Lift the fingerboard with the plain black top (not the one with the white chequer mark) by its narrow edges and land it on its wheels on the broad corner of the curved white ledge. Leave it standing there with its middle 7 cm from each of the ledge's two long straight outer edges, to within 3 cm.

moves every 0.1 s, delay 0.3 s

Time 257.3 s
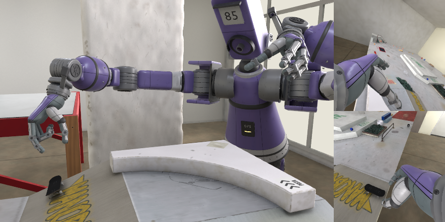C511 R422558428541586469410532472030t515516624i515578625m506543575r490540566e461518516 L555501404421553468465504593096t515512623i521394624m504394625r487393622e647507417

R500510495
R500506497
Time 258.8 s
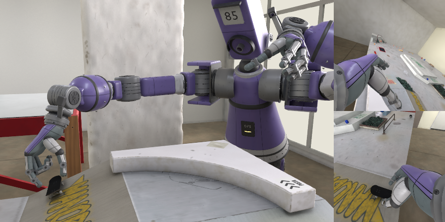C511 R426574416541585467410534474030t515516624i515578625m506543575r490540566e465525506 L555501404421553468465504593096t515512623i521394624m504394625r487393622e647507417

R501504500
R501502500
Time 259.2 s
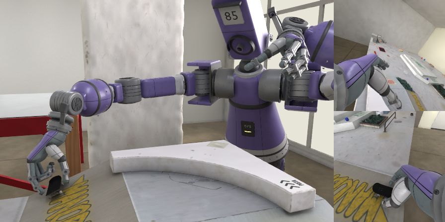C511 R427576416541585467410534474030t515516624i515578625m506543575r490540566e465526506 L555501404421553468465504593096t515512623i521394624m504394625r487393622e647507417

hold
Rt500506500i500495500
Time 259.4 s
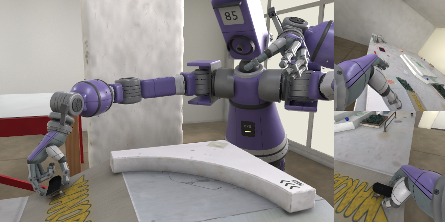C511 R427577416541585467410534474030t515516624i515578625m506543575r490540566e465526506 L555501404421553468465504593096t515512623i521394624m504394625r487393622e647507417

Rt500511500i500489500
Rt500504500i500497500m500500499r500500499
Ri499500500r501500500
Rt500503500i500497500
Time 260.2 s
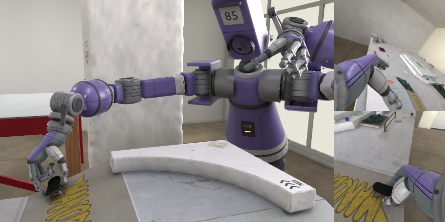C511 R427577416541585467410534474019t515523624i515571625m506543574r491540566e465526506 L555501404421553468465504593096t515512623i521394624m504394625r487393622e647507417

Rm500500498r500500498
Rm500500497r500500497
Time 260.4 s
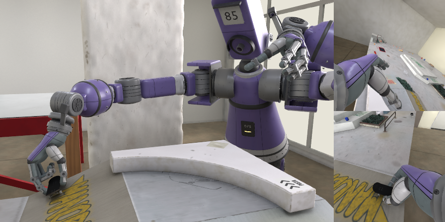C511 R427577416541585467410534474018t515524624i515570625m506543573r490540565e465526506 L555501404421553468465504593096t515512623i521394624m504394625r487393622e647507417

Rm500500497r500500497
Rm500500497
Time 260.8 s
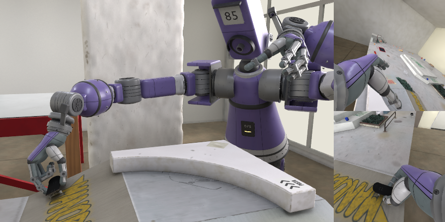C511 R427577416541585467410534474017t515524624i515570625m506543571r490540563e465526506 L555501404421553468465504593096t515512623i521394624m504394625r487393622e647507417

R499498500
R498494499
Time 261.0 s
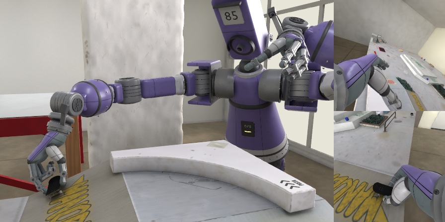C511 R427577416541585467410534474017t515524624i515570625m506543569r490541562e465526506 L555501404421553468465504593096t515512623i521394624m504394625r487393622e647507417

R498488499
R499481499
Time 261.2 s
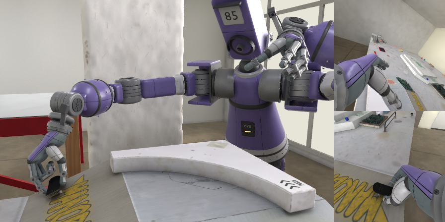C511 R427577416541585467410534474017t515524624i515570625m506543568r490541560e465526506 L555501404421553468465504593096t515512623i521394624m504394625r487393622e647507417

R502474500499499501500
R506469501499498502500e496483507
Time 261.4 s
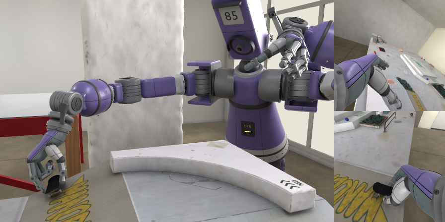C511 R427575415541585467410534474017t515524624i515570625m506543568r490541560e465525505 L555501404421553468465504593096t515512623i521394624m504394625r487393622e647507417

R511463501498496503500
R517458502498494503500
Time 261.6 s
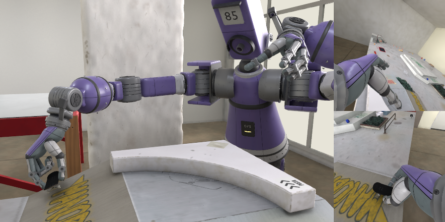C511 R427570415541585467410534473017t515524624i515570625m506543568r490541560e465523506 L555501404421553468465504593096t515512623i521394624m504394625r487393622e647507417

R526459503498493504500
R536464504498493504500
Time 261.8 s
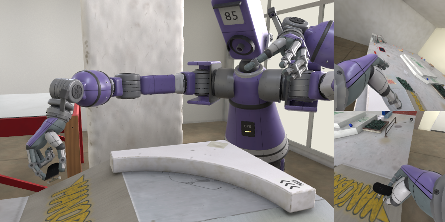C511 R428563415540585467409531471017t515524624i515570625m506543568r490541560e464519508 L555501404421553468465504593096t515512623i521394624m504394625r487393622e647507417

R545474505498492504500
R550483505497492504500
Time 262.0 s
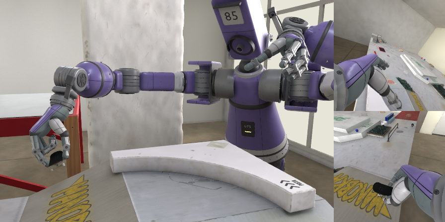C511 R431556416540586467410529468017t515524624i515570625m506543568r490541560e463517510 L555501404421553468465504593096t515512623i521394624m504394625r487393622e647507417

R553491506497492504500
R553497506498492504500
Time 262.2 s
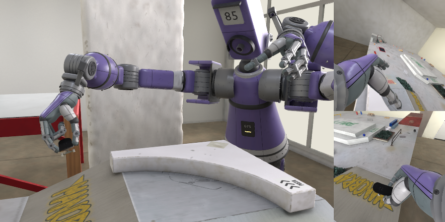C511 R439548417538587468411525463017t515524624i515570625m506543568r490541560e462514514 L555501404421553468465504593096t515512623i521394624m504394625r487393622e647507417

R555499506498492504500
R555500506498492504500e500495503
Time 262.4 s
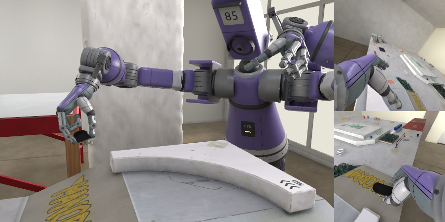C511 R452544418537587468413520456017t515524624i515570625m506543568r490541560e460513520 L555501404421553468465504593096t515512623i521394624m504394625r487393622e647507417

R553500506498492504500
R556500506498492504500
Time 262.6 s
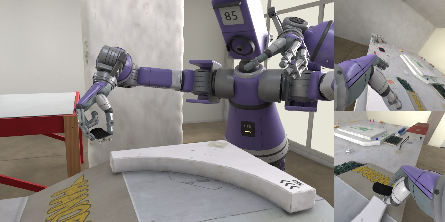C511 R464543420535588468415516450017t515524624i515570625m506543568r490541560e460513522 L555501404421553468465504593096t515512623i521394624m504394625r487393622e647507417

R555501506498492504500
R555500506497492504500
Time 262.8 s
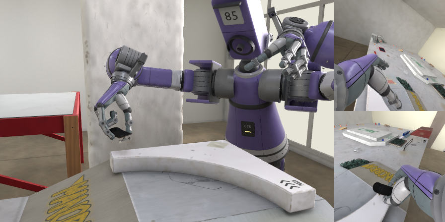C511 R473543421534589469416513447017t515524624i515570625m506543568r490541560e460512522 L555501404421553468465504593096t515512623i521394624m504394625r487393622e647507417

R554500506497492504500
R553500506498492504500e506493479
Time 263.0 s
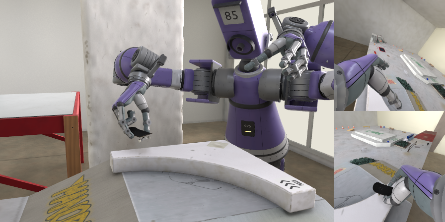C511 R488543423533589469420509440017t515524624i515570625m506543568r490541560e461511520 L555501404421553468465504593096t515512623i521394624m504394625r487393622e647507417

R551501505498493504500e508490477
R546503505499494503500
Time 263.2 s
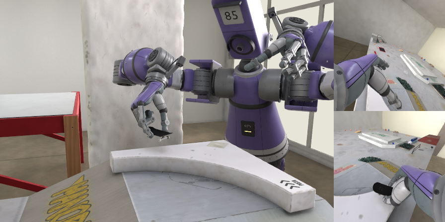C511 R500543424531590469424504436017t515524624i515570625m506543568r490541560e462510517 L555501404421553468465504593096t515512623i521394624m504394625r487393622e647507417

R540504504499496502500
R533505503
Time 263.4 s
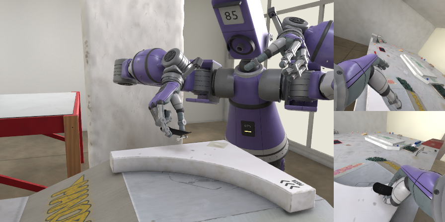C511 R511543426530590469427500431017t515524624i515570625m506543568r490541560e464508512 L555501404421553468465504593096t515512623i521394624m504394625r487393622e647507417

R527507503500499500500
R518508502
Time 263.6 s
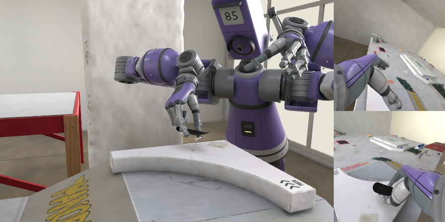C511 R519544427530590469430499429017t515524624i515570625m506543568r490541560e465507509 L555501404421553468465504593096t515512623i521394624m504394625r487393622e647507417

R511508502
R506506501
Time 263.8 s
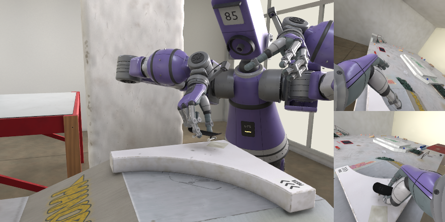C511 R528545428529590469431497428017t515524624i515570625m506543568r490541560e468507501 L555501404421553468465504593096t515512623i521394624m504394625r487393622e647507417

R503503500
hold
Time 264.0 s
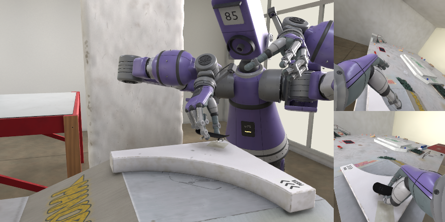C511 R531546428529590469431497428017t515524624i515570625m506543568r490541560e469507500 L555501404421553468465504593096t515512623i521394624m504394625r487393622e647507417

hold
hold
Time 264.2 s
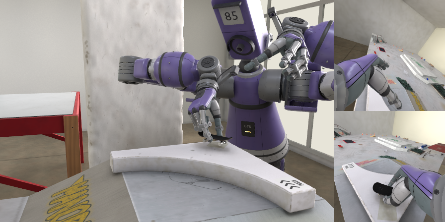C511 R532548428529590469431497428017t515524624i515570625m506543568r490541560e470507498 L555501404421553468465504593096t515512623i521394624m504394625r487393622e647507417

R499502500501500500500
R500504500
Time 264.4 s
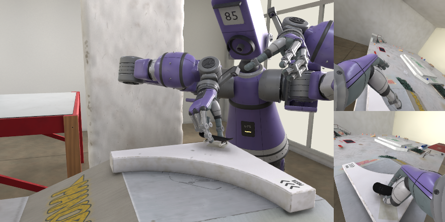C511 R532548428529590469431497428017t515524624i515570625m506543568r490541560e470507498 L555501404421553468465504593096t515512623i521394624m504394625r487393622e647507417

R500505500502500500500
R500505500
R500505500
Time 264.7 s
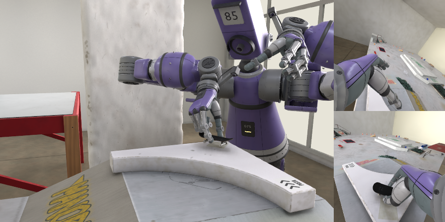C511 R532549428529591470431498428017t515524624i515570625m506543568r490541560e470508498 L555501404421553468465504593096t515512623i521394624m504394625r487393622e647507417

R500504500
hold
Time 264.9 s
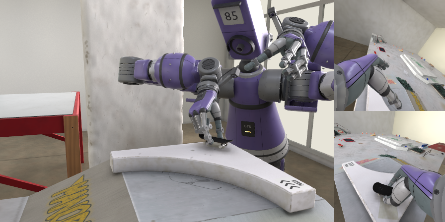C511 R532550428529591471431499428017t515524624i515570625m506543568r490541560e470508498 L555501404421553468465504593096t515512623i521394624m504394625r487393622e647507417

R500501500t500503500
Rt500501500i500499500
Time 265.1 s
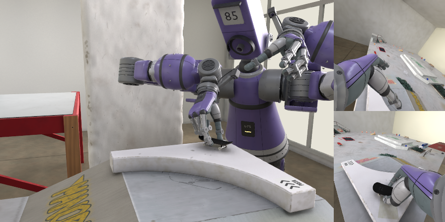C511 R532551428529591471431499428017t515524624i515570625m506543568r490541560e470509498 L555501404421553468465504593096t515512623i521394624m504394625r487393622e647507417

Rt500499500i500501500
Rt500499500i500502500
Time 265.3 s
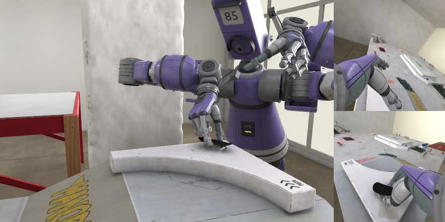C511 R532551428529591471431499428017t515524624i515570625m506543568r490541560e470509498 L555501404421553468465504593096t515512623i521394624m504394625r487393622e647507417

Rt500498500i500502500
Rt500497500i500503500
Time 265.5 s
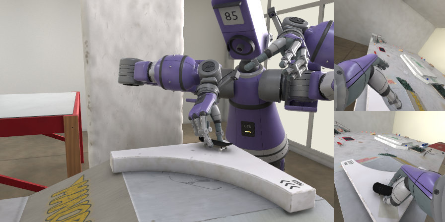C511 R532551428529591471431499428018t515524624i515570625m506543568r490541560e470509498 L555501404421553468465504593096t515512623i521394624m504394625r487393622e647507417

Rt500495500i500504500m500500501r500500501
Rt500495500i500504500m500500504r500499503
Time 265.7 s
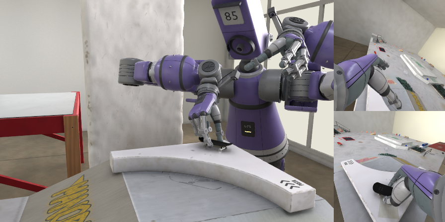C511 R532551428529591471431499428019t515523624i515571625m506543568r490541560e470509498 L555501404421553468465504593096t515512623i521394624m504394625r487393622e647507417

Rm500500505r500499504
Rr500499504
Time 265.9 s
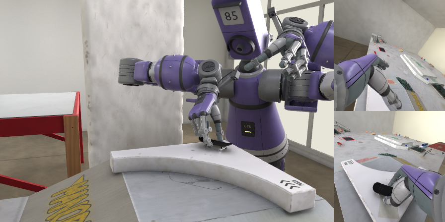C511 R532551428529591471431499428022t515521624i515573625m506543568r490541560e470509498 L555501404421553468465504593096t515512623i521394624m504394625r487393622e647507417

Rm500500502
Rm500500501
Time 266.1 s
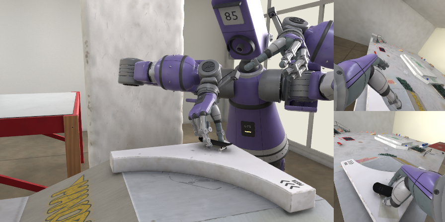C511 R532551428529591471431499428026t515518624i515576625m506543571r490541562e470509498 L555501404421553468465504593096t515512623i521394624m504394625r487393622e647507417

Rm500500501r500500501
hold
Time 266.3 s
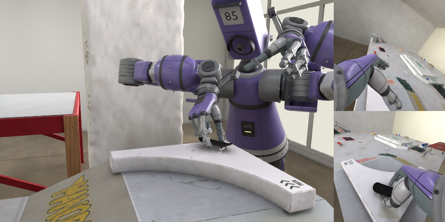C511 R532551428529591471431499428028t515517624i515576625m506543573r490540565e470509498 L555501404421553468465504593096t515512623i521394624m504394625r487393622e647507417

hold
R500495500t500494500i500506500
R500489500t500490500i500510500
R499482503
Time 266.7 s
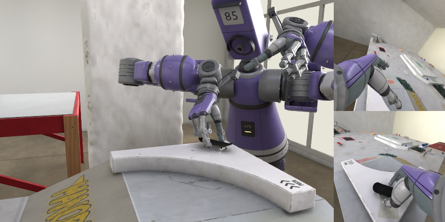C511 R532551428529591471431499428028t515517624i515576625m506543574r490540566e470509498 L555501404421553468465504593096t515512623i521394624m504394625r487393622e647507417

R498477507
R495472513500499501500i500502500
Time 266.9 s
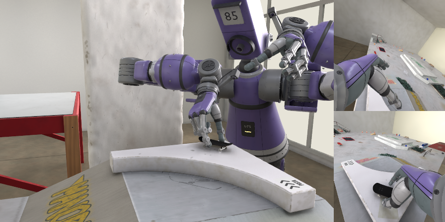C511 R532549428529591471431499428035t515513624i515581625m506543574r490540566e470508498 L555501404421553468465504593096t515512623i521394624m504394625r487393622e647507417

R493470520e495482520
R492472524e494483524
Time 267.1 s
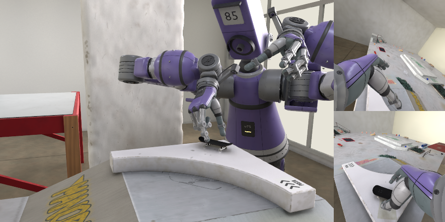C511 R532544430529591471431499428042t515508624i515586625m506543574r490540566e469505499 L555501404421553468465504593096t515512623i521394624m504394625r487393622e647507417

R492475524
R493480520
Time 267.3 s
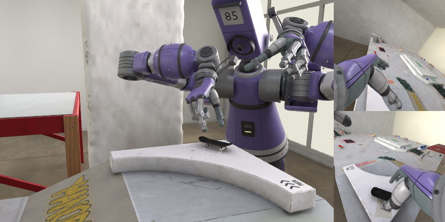C511 R530537434529591471431498427043t515507624i515587625m506543574r490540566e468501504 L555501404421553468465504593096t515512623i521394624m504394625r487393622e647507417

R494484515
R496489511
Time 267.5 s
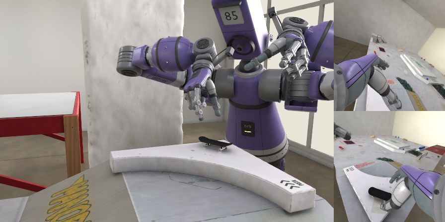C511 R528532439529591471431498427043t515507624i515587625m506543574r490540566e467499509 L555501404421553468465504593096t515512623i521394624m504394625r487393622e647508417

R498494507
R498497503
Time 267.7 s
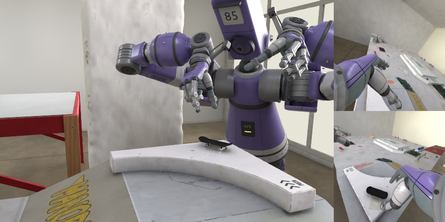C511 R527528443529591471431498427043t515507624i515587625m506543574r490540566e466497513 L555501404421553468465504593096t515512623i521394624m504394625r487393622e647507417

hold
hold
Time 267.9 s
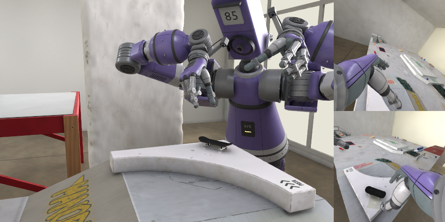C511 R526527445529591471431498427043t515507624i515587625m506543574r490540566e465497515 L555501404421553468465504593096t515512623i521394624m504394625r487393622e647507417

hold
hold
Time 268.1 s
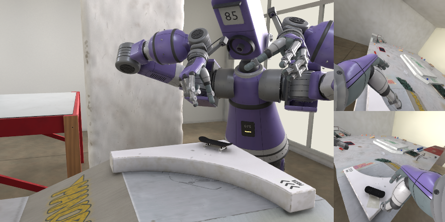C511 R526526445529591471431498427043t515507624i515587625m506543574r490540566e465497515 L555501404421553468465504593096t515512623i521394624m504394625r487393622e647507417

hold
hold
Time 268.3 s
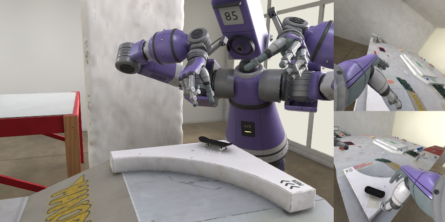C511 R526526445529591471431499427043t515507624i515587625m506543574r490540566e465497515 L555501404421553468465504593096t515512623i521394624m504394625r487393622e647507417

hold
hold
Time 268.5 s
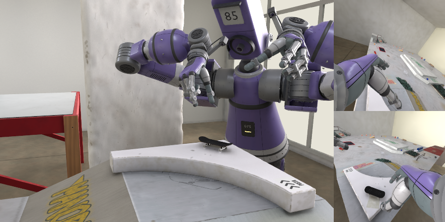C511 R526526445529591471431499427043t515507624i515587625m506543574r490540566e465497515 L555501404421553468465504593096t515512623i521394624m504394625r487393622e647507417

hold
hold
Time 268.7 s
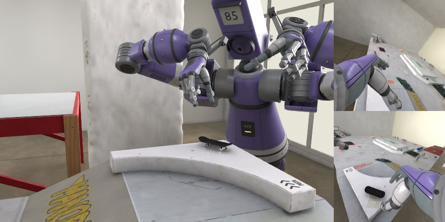C511 R526526445529591471431499427043t515507624i515587625m506543574r490540566e465497515 L555501404421553468465504593096t515512623i521394624m504394625r487393622e647507417

hold
hold
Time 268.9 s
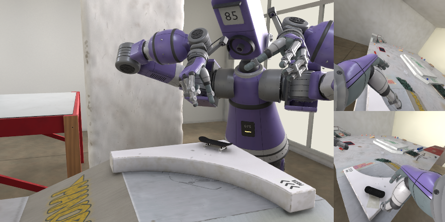C511 R526526445529591471431499427043t515507624i515587625m506543574r490540566e465497515 L555501404421553468465504593096t515512623i521394624m504394625r487393622e647507417

done
